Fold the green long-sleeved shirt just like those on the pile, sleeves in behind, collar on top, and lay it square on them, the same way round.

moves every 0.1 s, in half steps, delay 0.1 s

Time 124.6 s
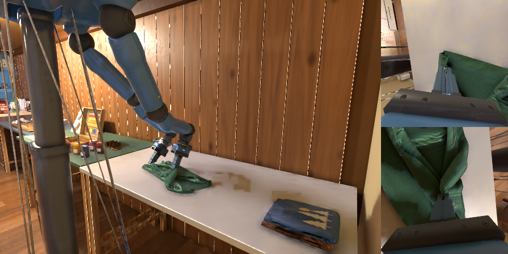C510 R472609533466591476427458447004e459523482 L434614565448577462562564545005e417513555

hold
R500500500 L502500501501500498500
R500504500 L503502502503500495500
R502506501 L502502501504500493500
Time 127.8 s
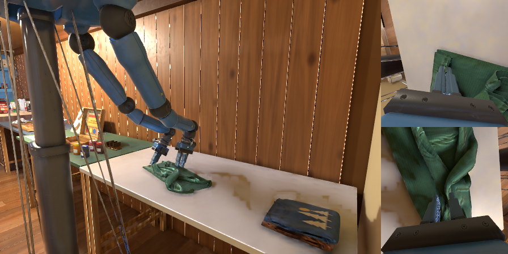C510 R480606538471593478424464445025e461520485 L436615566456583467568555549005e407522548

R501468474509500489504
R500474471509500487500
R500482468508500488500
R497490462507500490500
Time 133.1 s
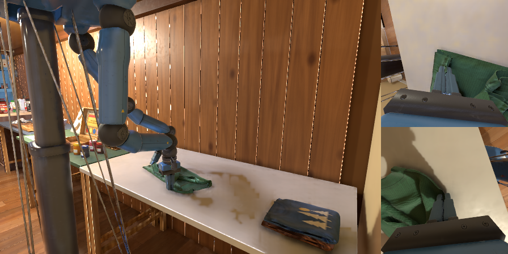C510 R471619495500600499413500450003e430536430 L436615566456584468568555549005e407522548

R500500500500500500505
R500500500500500500495
hold
R502500501
hold
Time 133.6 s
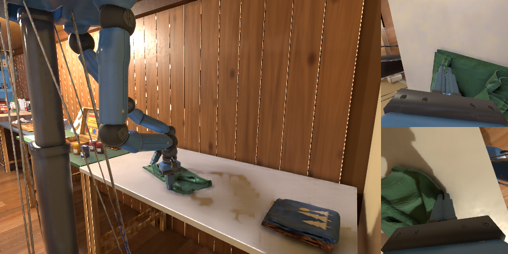C510 R471619495500600499413499450004e431536431 L436615566456584468568555549005e407522548

hold
hold
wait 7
R500496500501502503500
R501494498498502506500
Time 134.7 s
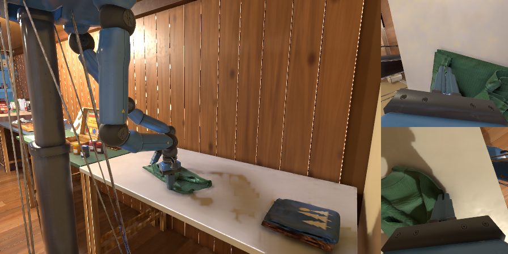C510 R471619495499600499413499450003e431536431 L436615566456584468568555549005e407522548

R503490499498502506500
R504484501497504505500
R504480501496504507500
R507480500497502508500
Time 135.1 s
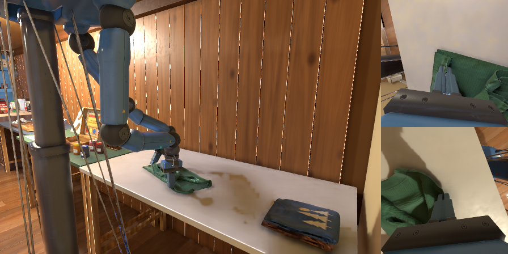C510 R472617495495600498412495452003e431536432 L436615566456584468568555549005e407522548

R507480500497502508500
R507482500497504508500
R509484501498504506500
R509486501497504505500
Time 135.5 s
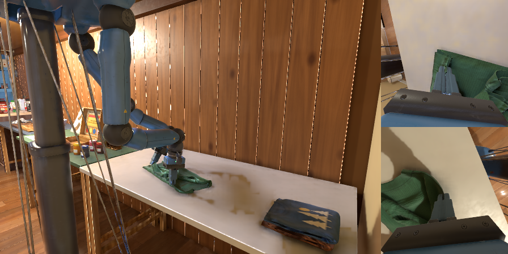C510 R474612495489599496411488455003e433537435 L436615566456584468568555549005e407522548

R509488501494504508500
R512490501495504511500
R513492502495504511500
R513494502496504509500
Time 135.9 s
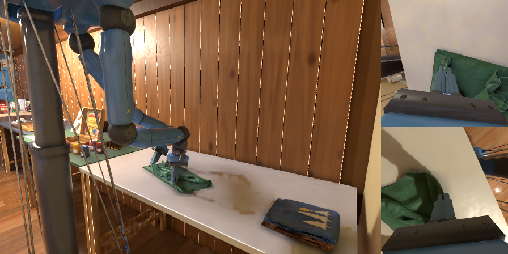C510 R476610495482598493411481458003e435537439 L436615566456584468568555549005e407522548

R514494504496504509500
R515492503495506511500
R517492504495506511500
R517494504495504511500
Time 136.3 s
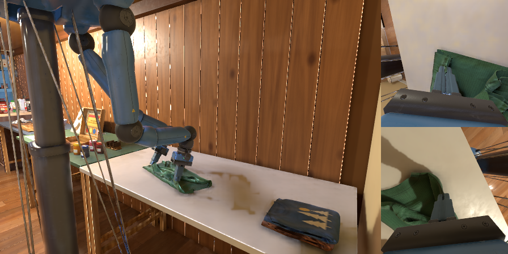C510 R479608496474596491412473462003e440537444 L436615566456584468568555549005e407522548

R515496503493504510500
R514498504494504508500
R514500504496504509500
R514504504496504509500
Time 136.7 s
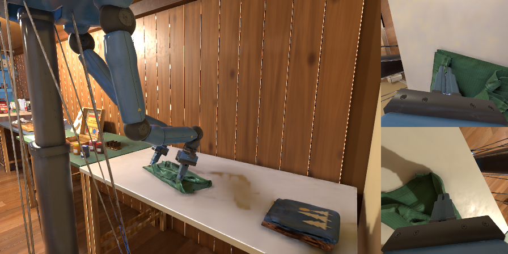C510 R483608497467593488413464466003e446536449 L436615566456584468568555549005e407522548

R514506504494504508500
R516510506494504508500
R516512506496504509500
R514512504497504508500
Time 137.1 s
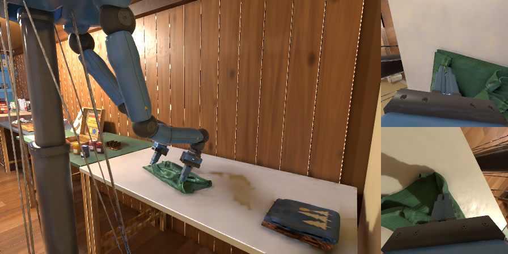C510 R486609498461591486414458470003e452534454 L436615566456584468568555549005e407522548

R511512505496504507500
R509512504494504508500
R506508502494504508500
R502504501497502508500
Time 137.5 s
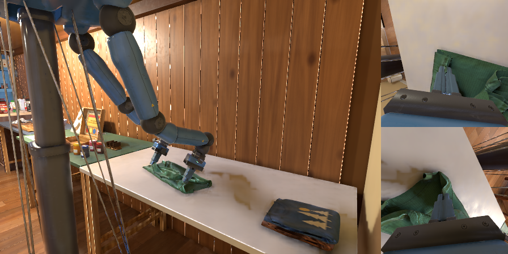C510 R489613499453587484417451475003e459532459 L436615566456584468568555549005e407522548

hold
R500500500499500502500
hold
hold
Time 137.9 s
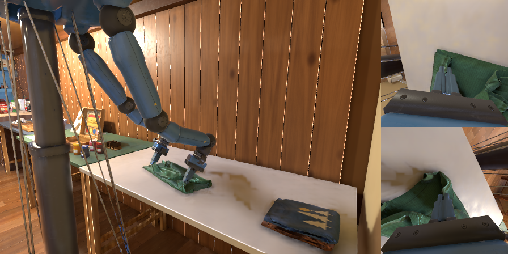C510 R489613499451585483418448476003e462530462 L436615566456584468568555549005e407522548

hold
R500500500500504500500
R502500501500508500500
R504502501500510500500 L500500500501500498500
R506504499500510500500
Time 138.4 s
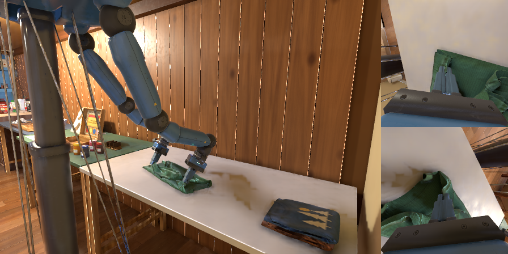C510 R489613499450585485417448479003e462530461 L437615566456584468568555549005e407522548

R506506499500508500500
R507506500500508500500 L500498500
R504504501500508500500
R502502501500508500510 L500500500500500500510
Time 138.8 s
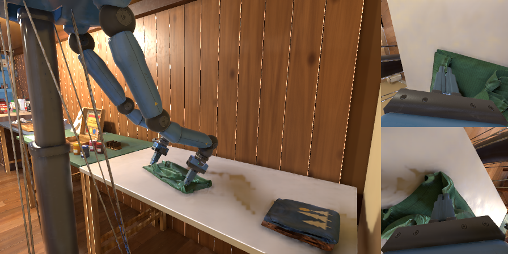C510 R490614499449585488416448484003e464530461 L436615566456584468568554549005e406523548

R502500501501504498506 L500500500501500498504
R501500498501502498513 L500498500501500498512
hold
R500500500499500502521 L498500499500500500511
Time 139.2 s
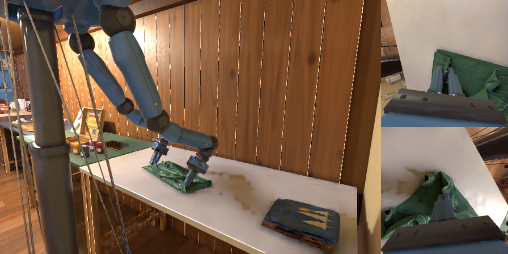C510 R491615499450586490415449487008e463530461 L437615566457585468568553550011e405524547

L498500499501500498500
L500500500
R502498501 L502500501501500498500
R504496501501500498500 L505498503502500497500
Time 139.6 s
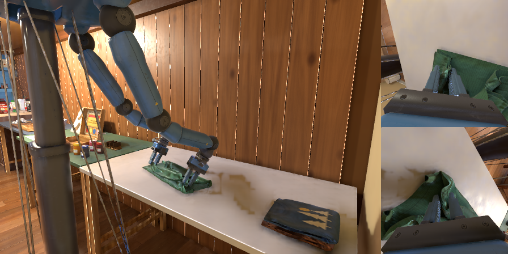C510 R491615499449585490416448487024e464530461 L436615566458585469569553550026e404524547

R509494501501500496500 L507498504506500494500
R511494502502502494500 L510496507507500493500
R515492503502502494500 L515494510506500492500
R519488503502502494500 L520492513506500492500
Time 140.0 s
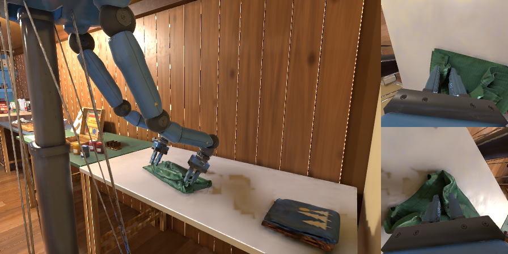C510 R493614500452587491414451487024e463530461 L438615568461588472571547552026e402526545

R519486503502502494500 L519492515506500492500
R518484502502502494500 L519490515506500492500
R517484499503500492500 L515488513506500492500
R514482497503500492503 L512486511506500492503
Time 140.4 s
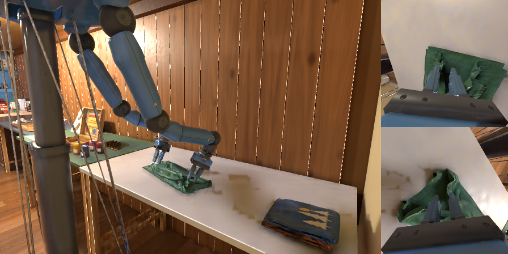C510 R497610501456590493411456487024e463530460 L443613571467592476574540554026e401526545

R511478495502502489500 L509480508507500490500
R509476494504500486506 L506474509509500489504
R507472493506500484500 L503470509511500488500
R507470493504500486508 L502466508509500487500
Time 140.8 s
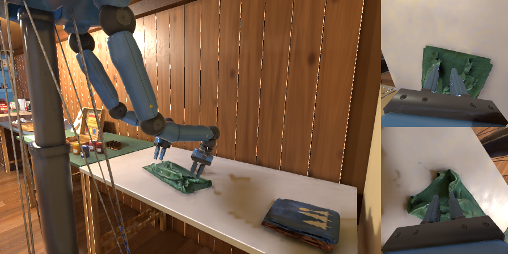C510 R500606500464593496408464486029e459532456 L445608573475595482577531556030e397529542

R510470492504500486500 L499464509508500488500
R512472493506500484500 L497468512508500488503
R512476489503498485500 L493472514507500490500
R514478483501498488503 L487474515506500492500
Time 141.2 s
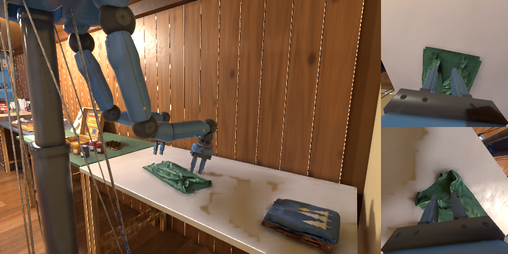C510 R502599498476597499404476485032e453535452 L444600576484598488579520558033e389532538

R517478478499498490500 L479474520504500493500
R519478475499498490500 L473476525506500494503
R521478473499496490500 L470476530506500494500
R523478472502496489500 L468476534504500493500
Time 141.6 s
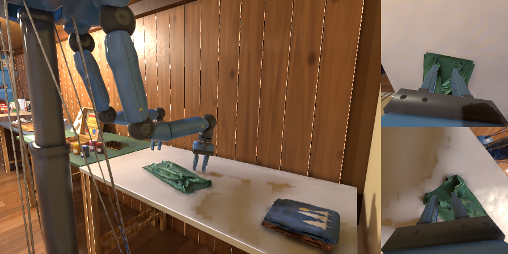C510 R506594493484599499403484483035e450535449 L440595581489599492580513558036e384534535

R524480471502498489500 L467478535506500492500
R522482471501498488504 L467480531506500492503
R518484476501498488500 L471484529506500494500
R516486480499498490505 L476486525506500494500
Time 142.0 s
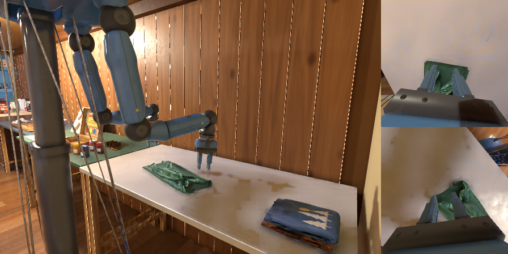C510 R511590487491600500402491481035e447536446 L433591587495600496581507559039e379535534

R513492485499498490500 L483490518504500493500
R511494491499498490500 L489494512504500493500
R506498494500498493500 L496496507505500496500
hold
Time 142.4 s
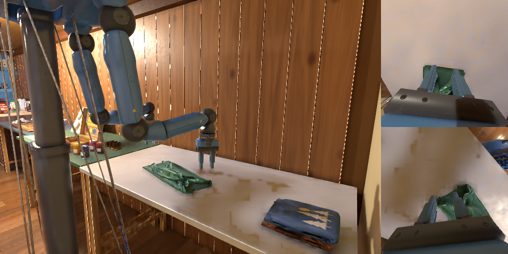C510 R514588484499600500402499480040e445536445 L429588592500600500581500559039e376536532

L500500500
hold
hold
B499497502
B498491506
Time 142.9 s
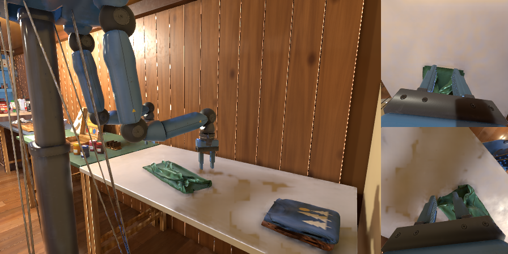C510 R514588484500600500402500479040e445536444 L429588592500600501581499559039e376536532

B497484511
L501498496500500500500 B496477515
R503500495 B495471518
L503496495 B495465522
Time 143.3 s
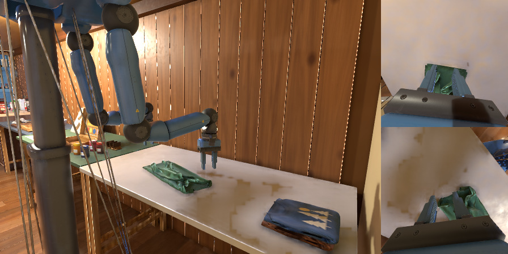C510 R517588482500600500403500476040e449536441 L428588587500600500578499562039e377536526

B494461525
B493457528
B492454530
B492451532
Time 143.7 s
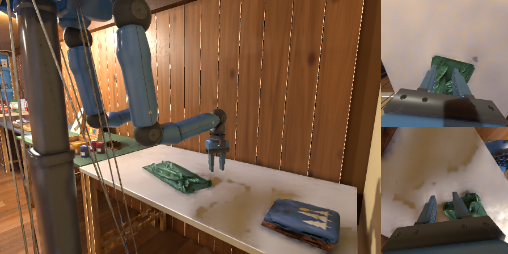C510 R526588477500600500405500468040e460536431 L429588574500600500573500568039e382536511

B492449534
B492447534
B492447534
B492448534
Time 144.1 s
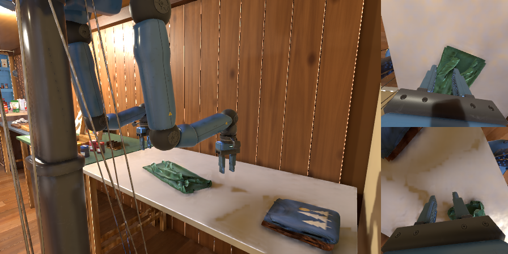C510 R537588471500600500409500458040e476536419 L430588558500600501566499575039e390536491

B493449534
B493451532
B493455530
B493459527
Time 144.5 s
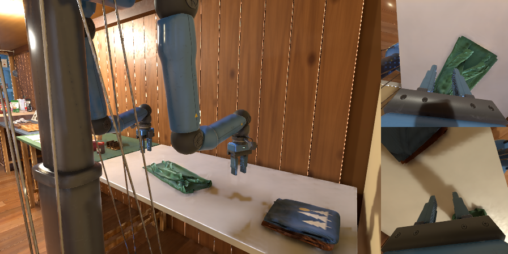C510 R548588468500600500414500449040e493536410 L433588543500600501558499582039e400536472

B493463524
B494467521
B495473518
B497480514
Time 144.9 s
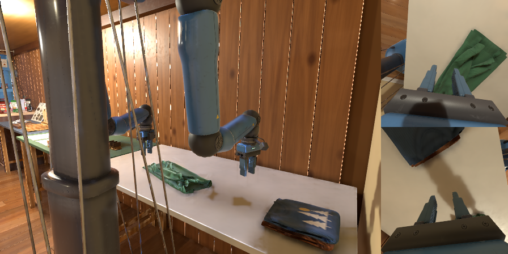C510 R556588466500600500418500443040e506536404 L436588533500600501552499586039e409536458

B498486509
B499492505
hold
hold
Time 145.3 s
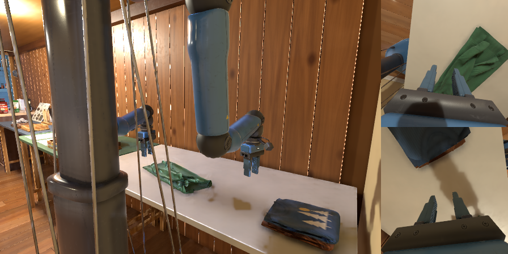C510 R559588466500600500419500441040e512536402 L437588530500600501549499587039e413536453

hold
hold
hold
hold
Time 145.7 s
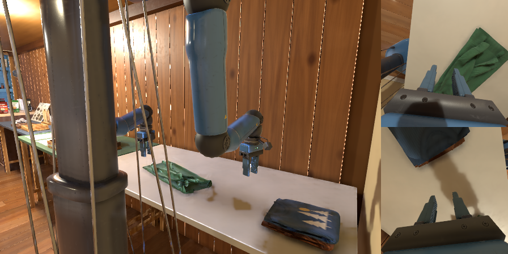C510 R559588466500600500419500441040e512536402 L437588530500600501550499587039e413536454

R502504499 L502504499
R500516500e500516500 L500516500e500516500
R498532501e500534500 L498532501e500534500
R498540501e500542500 L498540501e500542500
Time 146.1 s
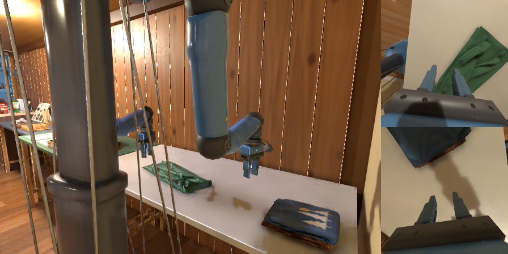C510 R559591466500600500419500441040e512538402 L437591530500600501550499587039e413537453

R500536500e500540500 L500538500e500540500
R500528500e500532500 L500528500e500532500
hold
hold
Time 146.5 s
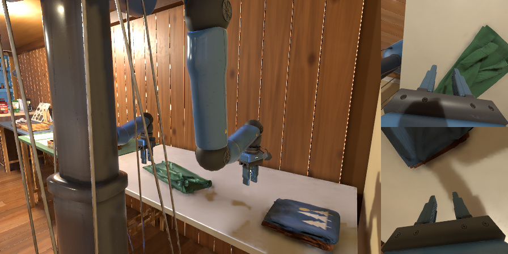C510 R559598466500600500419500441040e512546402 L437598530500600500550500587039e413545453

hold
hold
hold
R499500503500488500500 L505500497500490500503
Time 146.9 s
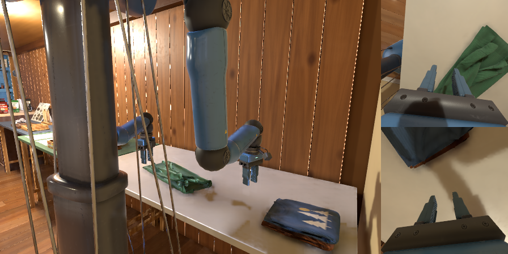C510 R559598466500600500419500441040e512546402 L437598530500600501550499587039e413546454

R496500505502476499503 L507500493499482498504
R489500509503470501500 L511500488499480498500
R484500512503470501504 L517500485502478499503
R483500518502472499500 L525502480502478499500
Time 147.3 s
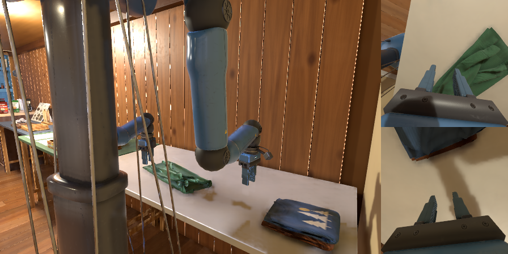C510 R557598468500600501431501428040e512546402 L439598528501600500538499593044e413546453

R478502521502472499505 L529502475499480498500
R474502526503470501500 L534502472499480498500
R472502527503470501500 L538502469501478497500
R469502529502472499500 L540502466501478497500
